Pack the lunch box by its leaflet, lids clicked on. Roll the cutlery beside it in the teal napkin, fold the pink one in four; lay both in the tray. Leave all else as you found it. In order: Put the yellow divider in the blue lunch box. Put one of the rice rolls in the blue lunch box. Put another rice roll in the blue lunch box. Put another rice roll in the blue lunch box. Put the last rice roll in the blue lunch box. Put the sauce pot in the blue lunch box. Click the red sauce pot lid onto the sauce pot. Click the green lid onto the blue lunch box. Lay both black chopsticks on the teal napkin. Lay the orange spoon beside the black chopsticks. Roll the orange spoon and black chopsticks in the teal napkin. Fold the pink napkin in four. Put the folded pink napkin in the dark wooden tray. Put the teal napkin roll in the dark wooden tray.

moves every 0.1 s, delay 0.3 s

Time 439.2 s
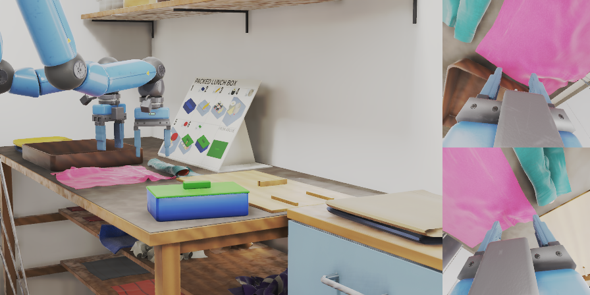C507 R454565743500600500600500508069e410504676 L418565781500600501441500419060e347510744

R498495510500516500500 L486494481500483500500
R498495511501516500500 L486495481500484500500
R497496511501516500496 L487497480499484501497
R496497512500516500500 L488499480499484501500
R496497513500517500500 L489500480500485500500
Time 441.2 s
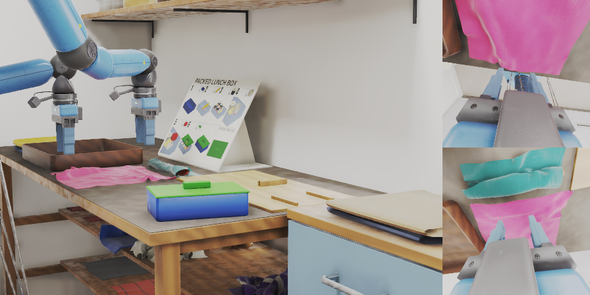C507 R446560768500600500547500411053e413492696 L394562741500600500547500412054e315510734

L499500500
R501505499 L499505499
R502511499500501500500 L498510499
R503517499 L497515498500501500500
R503521498500501500503 L497518498
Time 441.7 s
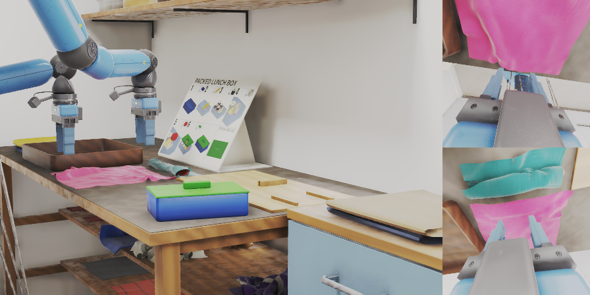C507 R447561768500600500547500412053e413492696 L394563741500600500547500412054e315510734

R504523498500502500500 L496520498500502500500
R504523498 L496520498500502500503
R503522498501501500500 L496519498
R503520499 L497517498500501499500
R502514500 L498512498
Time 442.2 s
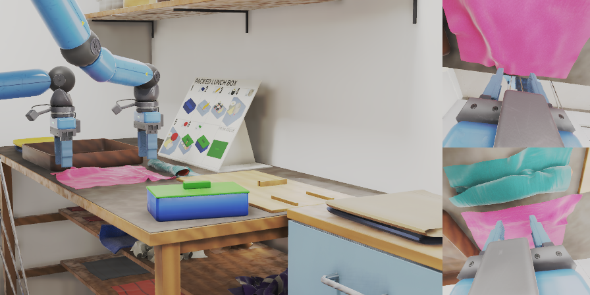C507 R448572767500600499544500410056e415489699 L393573740499600500544500410054e313510734

R500508500 L499508499
R500506500 L500506500
R500506499 L500505500
R500504500 L500504500
R500503500 L501503500
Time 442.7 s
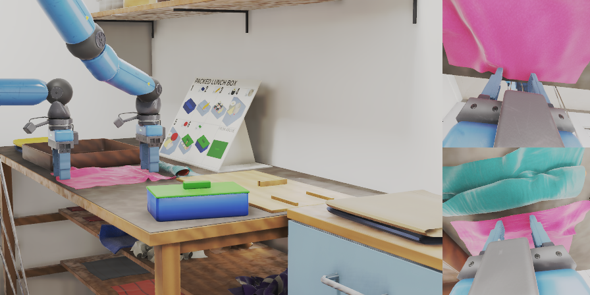C507 R449579767500600500544500410056e417486702 L392579739500600500544500410057e312510734

L501501500500500500497
L500501500500500500496
L500501500500500500509
hold
hold
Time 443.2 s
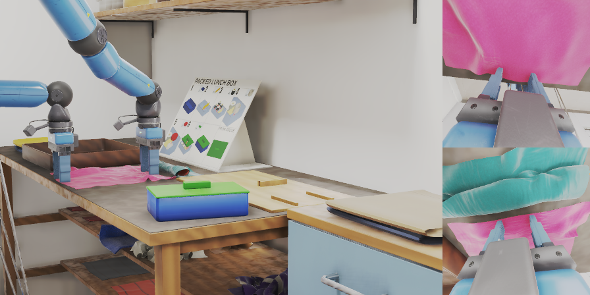C507 R449581767500600500544500410056e418484704 L392581739500600500544500410057e313510734

hold
hold
hold
hold
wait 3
R500501500500500500492 L500501500500500500493
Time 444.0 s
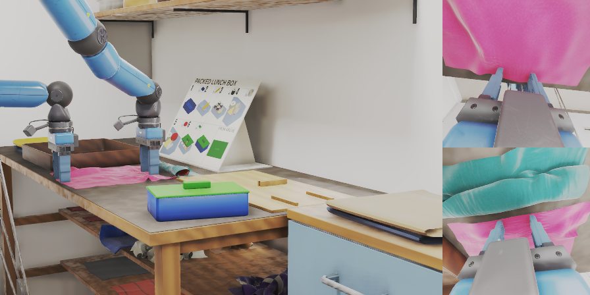C507 R449581767500600500544500410056e418484704 L392581739500600500544500410055e313510734

hold
L500501500500500501493
hold
R500501500500500500504 L500501500500500500500
hold
R499501500500500500495 L500501501500500500494
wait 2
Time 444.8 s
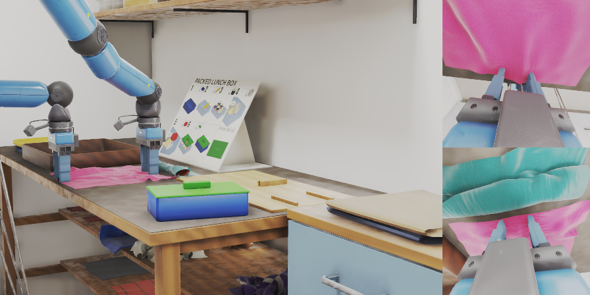C507 R449581767500600500544500410048e418484704 L392581739500600500544500410049e313510734

hold
L500501500500500500490
hold
R500501499500500501494 L499501500500500500504
hold
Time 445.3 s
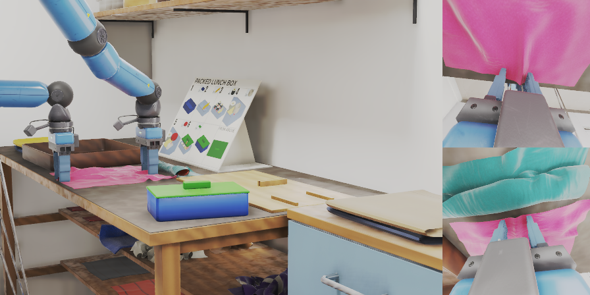C507 R449581767500600500544500410043e418484704 L392581739500600500544500410035e313510734

hold
hold
R500501500500500500494 L500501500500500500496
hold
hold
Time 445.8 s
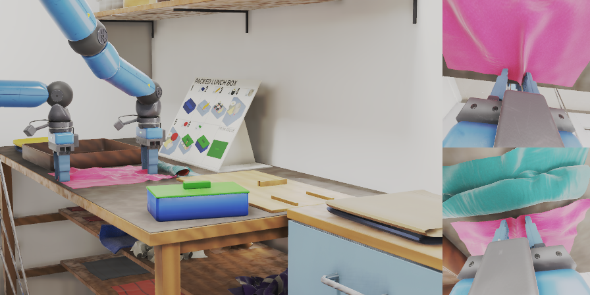C507 R449581767500600500544501410037e418484704 L392581739500600500544500410039e313510734

L500501500500500501492
hold
L499501500500500500500
R499501500500500500494 L499501501500500500495
hold
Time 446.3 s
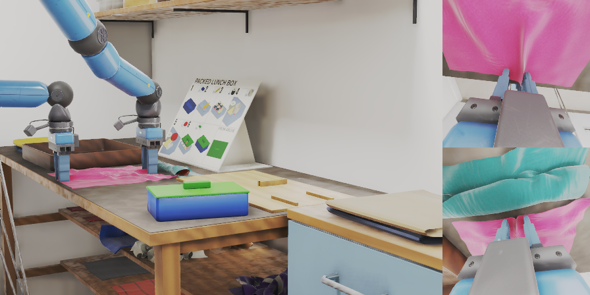C507 R449581767500600500544500410032e418484704 L392581739500600500544500410031e313510734

L500501500
R500501499
hold
hold
R500501500500500500495 L500501500500500500494
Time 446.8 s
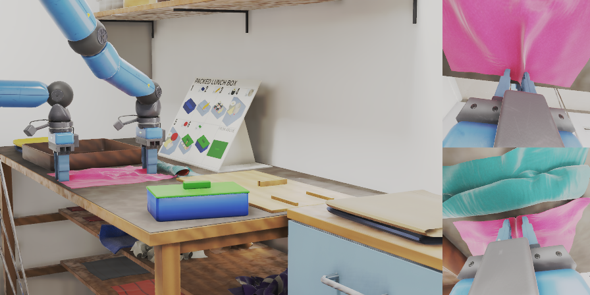C507 R449581767500600500544500410026e418484704 L392581739500600500544500410027e313510734

hold
hold
hold
R500501499500500500493 L500501500500500500494
hold
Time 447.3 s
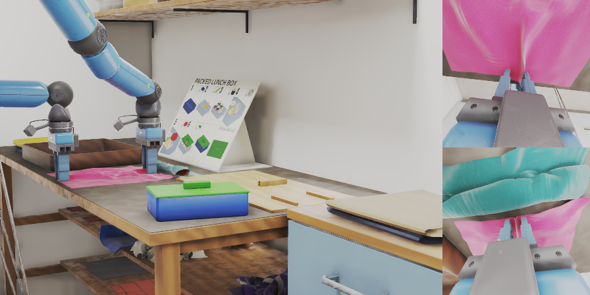C507 R449581767500600500544500410021e418484704 L392581739500600500544500410022e313510734

hold
hold
R499501500499500500495 L499501501500500500494
hold
hold
L500501500
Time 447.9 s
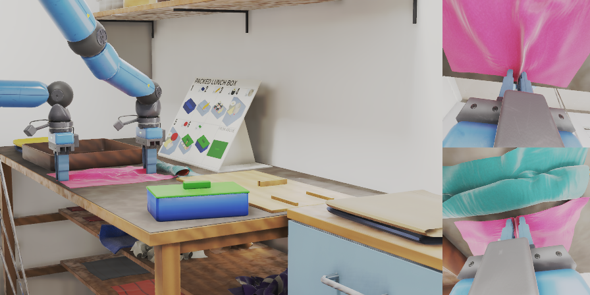C507 R449581767500600501544500410014e418485703 L392581739500600500544500410016e313510734

R500501499500500501497 L500501500500500500497
hold
R500501499500500500504
R500501500500500500495 L499501500500500500495
hold
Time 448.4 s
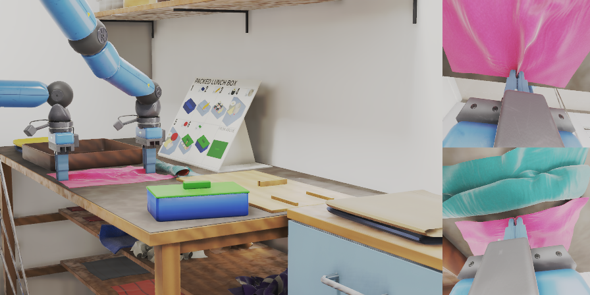C507 R449581767500600500544500410003e418484704 L392581739500600500544500410005e313510734

hold
hold
R500501499
hold
hold
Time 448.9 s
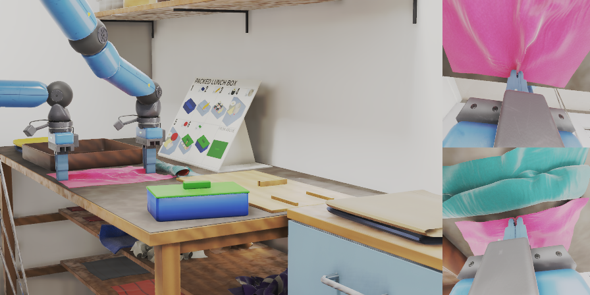C507 R449581767500600500544500410005e419483704 L392581739500600500544500410002e313510734

hold
R500499499 L500498500
R500496499 L499495500
R500492500 L500492500
R500489500 L500490500
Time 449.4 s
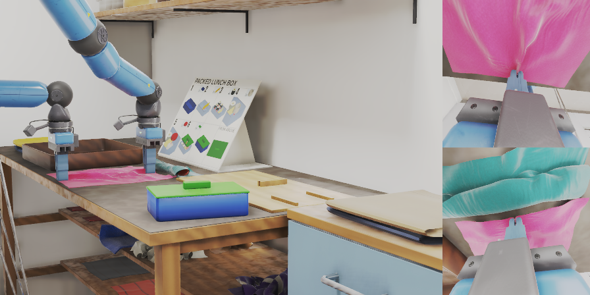C507 R449581767500600500544500410002e418484704 L392581739500600500544500410002e313510734

R500486500 L499487500
R500483500 L499484500
R500480501 L499480500
R499477501 L499477501
R499476502 L499476501
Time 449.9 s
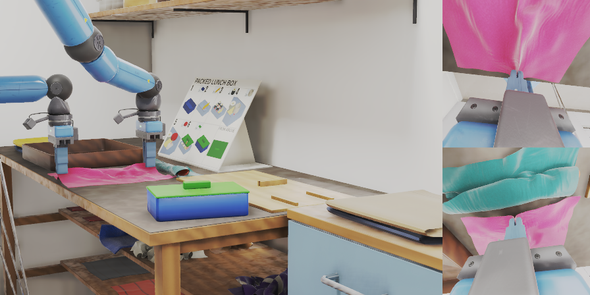C507 R449575767500600500544500410002e417488700 L392575739500600500544500410002e312510734

R499476501 L499476501
R500476501 L499476501
R500476502 L499476502
R498477504 L498476503
R497478507 L497478505
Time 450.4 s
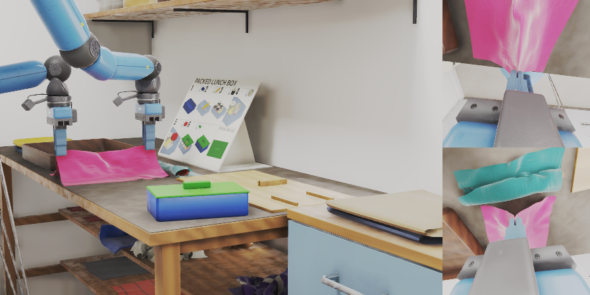C507 R449562768500600500544500410002e415491697 L391562740500600500544500410002e311510734

R495480510500499500500 L496481507500499501500
R494482512500498500500 L495483509
R493484513 L495484510500498500500
R493485513500499500500 L494485510
R494488511500499500500 L495488508500499500500
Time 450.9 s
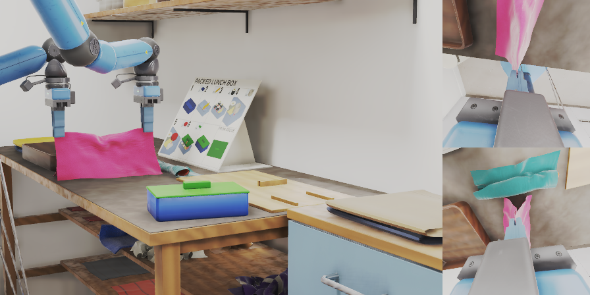C507 R447550771500600500545500410002e414491698 L389550742500600500544500410002e312510733

R496492507500499500500 L497492506
R498496504 L499496503
R499499501
hold
hold
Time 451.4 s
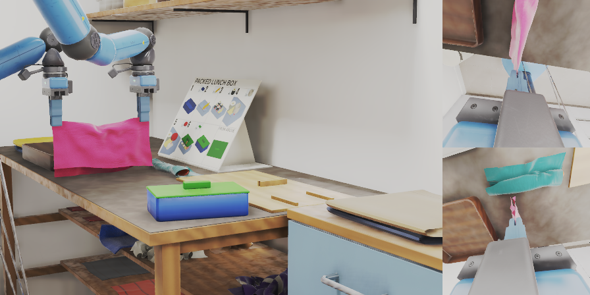C507 R444544777500600500546500411002e414487703 L387544747500600500546500411002e313510731

hold
hold
hold
hold
hold
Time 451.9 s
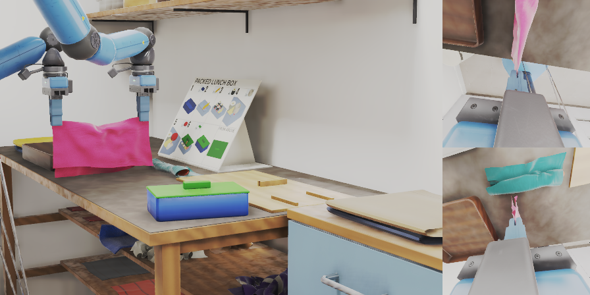C507 R444544777500600500546500411002e414486703 L387544747500600500546500411002e313510731

hold
hold
hold
hold
hold
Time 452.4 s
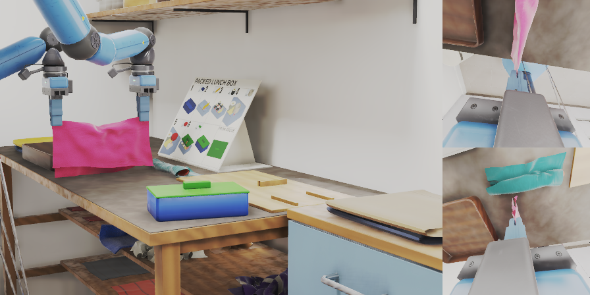C507 R444544777500600500546500411002e414486703 L387544747500600500546500411002e313510731

hold
R503499493498501499500 L503499495498500499500
R507499486496501498500 L505499490496501498500
R511498480493502497500 L508498485494503497500
R514497476492503496500 L510498481492503496500
